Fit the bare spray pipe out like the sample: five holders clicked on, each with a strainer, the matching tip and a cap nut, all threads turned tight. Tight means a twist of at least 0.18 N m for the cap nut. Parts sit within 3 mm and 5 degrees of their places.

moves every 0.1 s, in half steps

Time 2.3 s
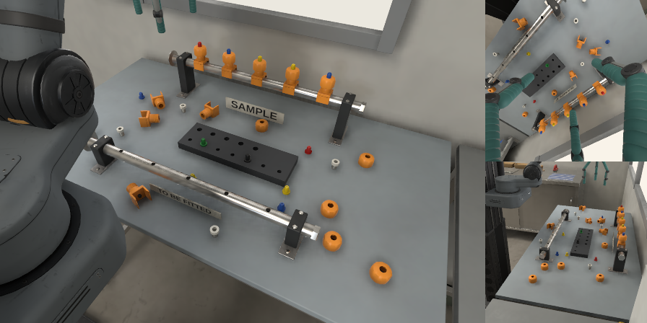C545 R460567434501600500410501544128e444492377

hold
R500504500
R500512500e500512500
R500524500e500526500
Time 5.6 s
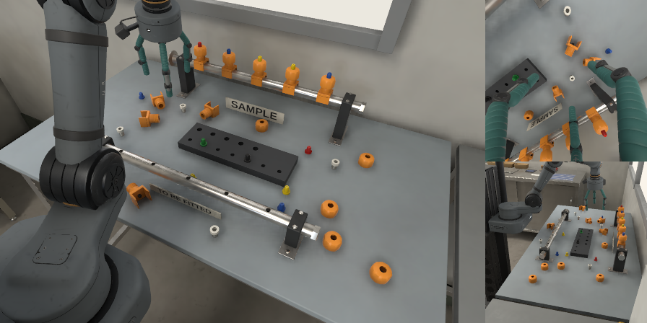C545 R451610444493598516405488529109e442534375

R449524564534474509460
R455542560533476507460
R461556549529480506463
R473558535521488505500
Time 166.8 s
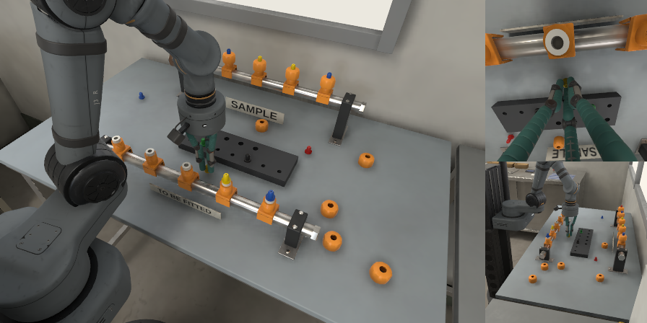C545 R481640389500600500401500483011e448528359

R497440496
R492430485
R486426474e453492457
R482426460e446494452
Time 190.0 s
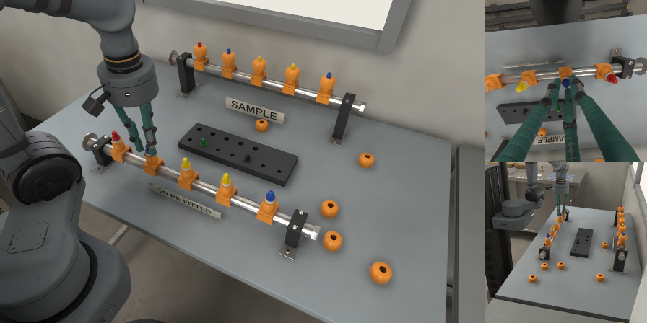C545 R449617383500600501401500483023e409526343

R507472505500498500527
R516466514500496500500
R537472531498490500500
R562486547498484500500
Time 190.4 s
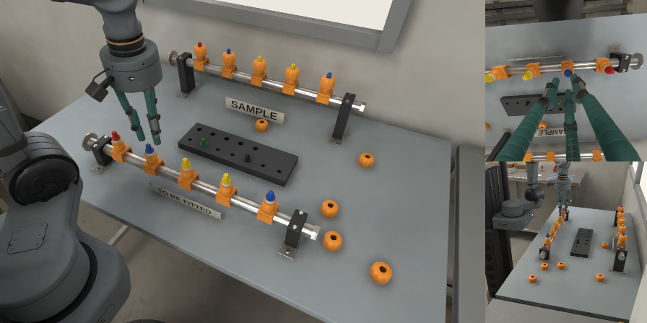C545 R453611386500600500402500480033e412526346

R576498561500478500500
R581502564502476500500
R583502566502476500500
R583500568502478500500
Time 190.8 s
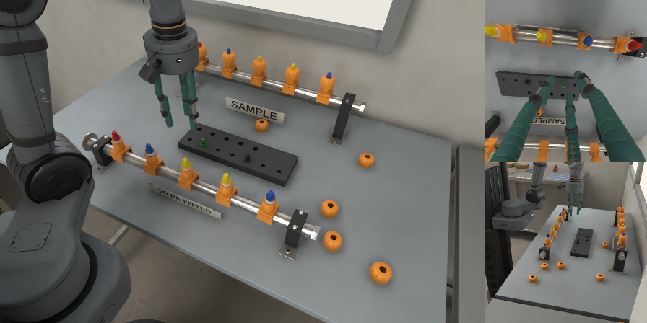C545 R470610400499600499407499463050e430528359

R585500568502476500500
R585502566504476499500
R583502568504476499500
R583500568502476498500
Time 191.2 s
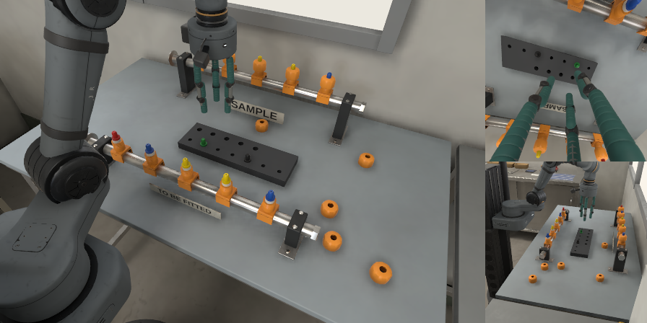C545 R489610414499600499415499447050e449534372

R583504568502476498500
R583510566504478499500
R580526562504478499500
R576546559504480499500
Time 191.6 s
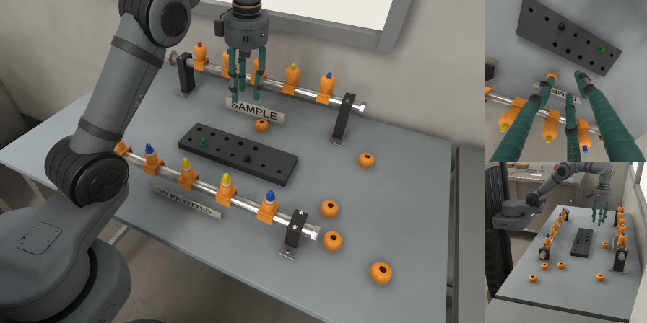C545 R507613428499600499425499434050e469548385

R563562551502482500500
R546568537502486498500
R528564526504492497500
R514552514
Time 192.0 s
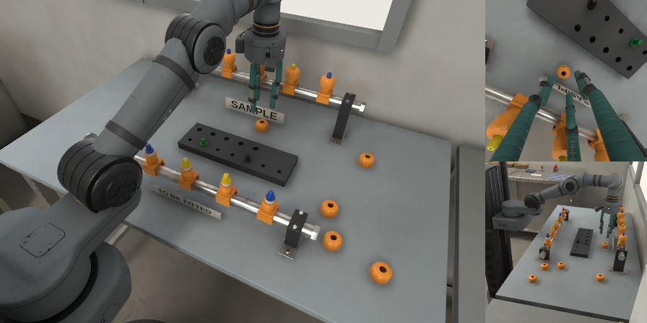C545 R517627436499600499432499426050e480563392

R507534507e493510507
R505520503
R500508502
hold
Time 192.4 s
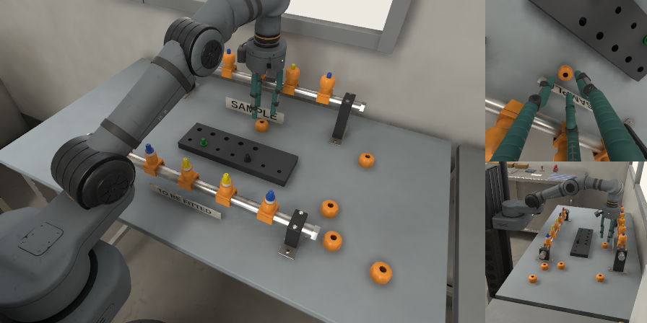C545 R518632437500600500432500426050e479565393

hold
hold
hold
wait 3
R501504496
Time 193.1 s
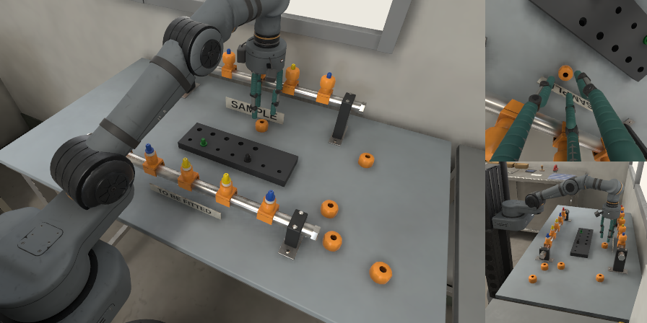C545 R518632437500600500433500426050e479565393

R502510490
R502520490
R501530494
R501536496
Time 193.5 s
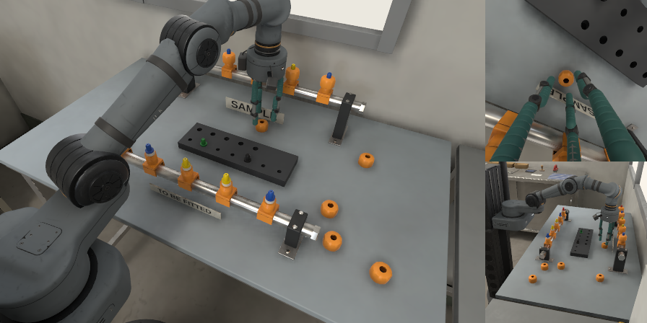C545 R518637435500600500433500426050e478564392

R500534500
R500530500
R500524500500500500483
R500514500
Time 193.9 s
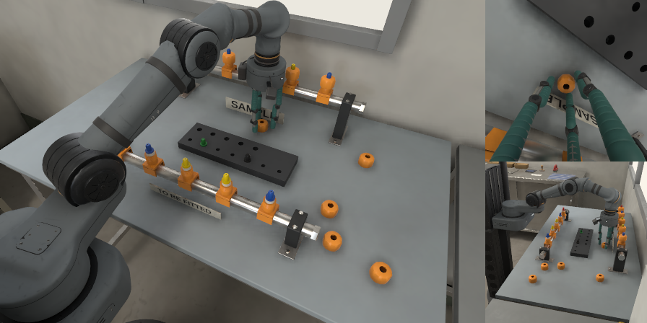C545 R518644435500600500433500426049e477565393

R500506500
R500502500
hold
hold
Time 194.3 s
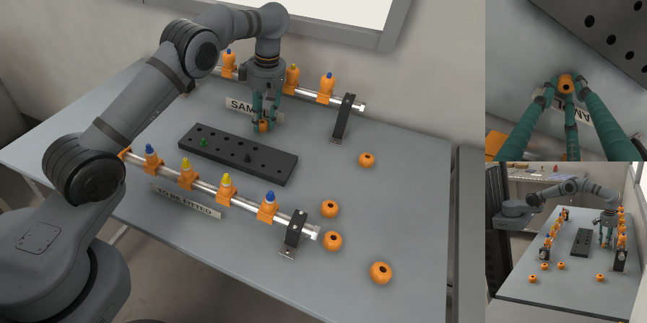C545 R518644435500600500433500426037e477565393

hold
hold
hold
R500490500
R500476500
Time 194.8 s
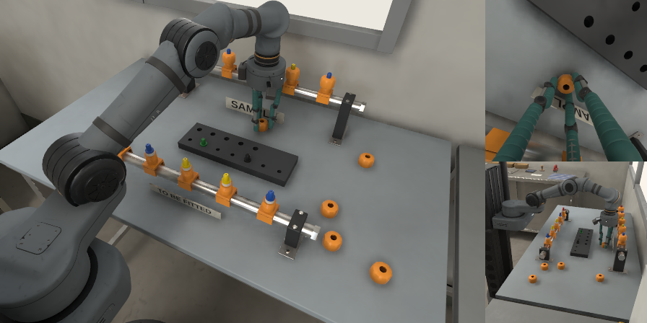C545 R518643435500600500433500426037e477565393

R500450500
R498426498500498500500
R483416493500494500500
R465414485498490500500
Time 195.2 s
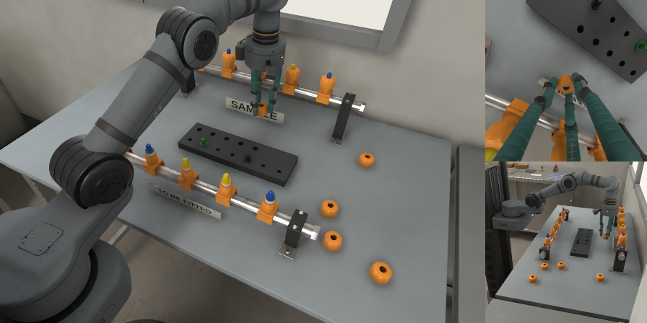C545 R516626434500600501435501424037e477559390

R442420479498486500500
R427430471498482502500
R416438466498480502500
R409450463498478500500
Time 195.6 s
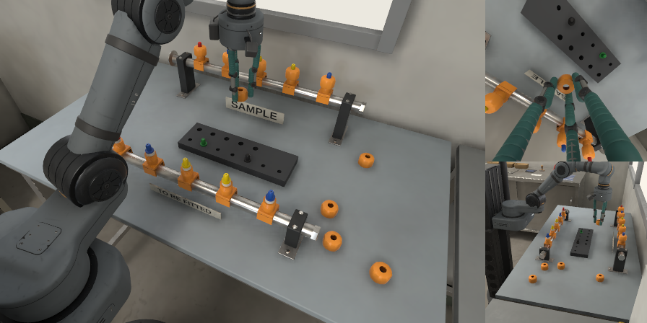C545 R500611428500600501446501416037e464544383

R403468460498476500500e411446459
R397484459498474502500
R397496459496474501500
R399500459496474501500
